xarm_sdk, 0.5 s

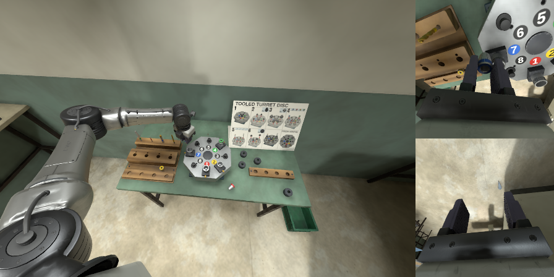R 322 -411 401, 0 0 -100, 62 -79 0, 61. L 478 413 176, 1 0 -100, 11 -99 0, 24. Base. Head 40 54. Camera 216 47 766, 46 38 -80, 64 -77 0
right.set_servo_cartesian([322.2, -410.8, 400.6, -180.0, 0.0, 38.0])
right.set_gripper_position(547)
left.set_servo_cartesian([477.6, 413.1, 175.8, -179.8, -0.5, 6.5])
left.set_gripper_position(219)
base.move(0.0, 0.0, 0.0)
head.move(39.9, 53.5)

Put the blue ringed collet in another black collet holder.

right.set_servo_cartesian([322.4, -410.9, 400.7, -180.0, 0.0, 38.0])
left.set_servo_cartesian([457.7, 375.2, 179.8, -180.0, -0.3, 4.8])
left.set_gripper_position(0)
head.move(39.8, 53.6)
